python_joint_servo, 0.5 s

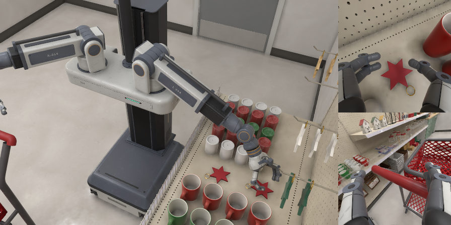R joints 33 94 16 72 -76 16, 590 -251 369, 72 63 -29, 63 -77 -13, 126, tips 0 -75 146, 12 74 147, -12 74 147. L joints 81 70 85 25 -29 50, 195 798 67, 30 64 -70, 87 -49 -8, 56, tips 0 37 135, 12 -36 135, -12 -36 135. Torso joints 620. Camera 996 720 1198, -63 -31 -71, -44 90 0
right.servo_j([0.575, 1.641, 0.016, 1.249, -1.333, 0.288])
right.gripper.move(0.126)
right.move_thumb(0.000, -0.075, 0.146)
right.move_index(0.012, 0.074, 0.147)
right.move_middle(-0.012, 0.074, 0.147)
left.servo_j([1.420, 1.228, 0.085, 0.435, -0.498, 0.871])
left.gripper.move(0.056)
left.move_thumb(0.000, 0.037, 0.135)
left.move_index(0.012, -0.036, 0.135)
left.move_middle(-0.012, -0.036, 0.135)
torso.move(0.620)

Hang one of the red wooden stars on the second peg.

left.servo_j([1.400, 1.183, 0.093, 0.367, -0.414, 0.966])
left.move_thumb(0.000, 0.037, 0.134)
left.move_index(0.012, -0.036, 0.136)
left.move_middle(-0.012, -0.036, 0.136)
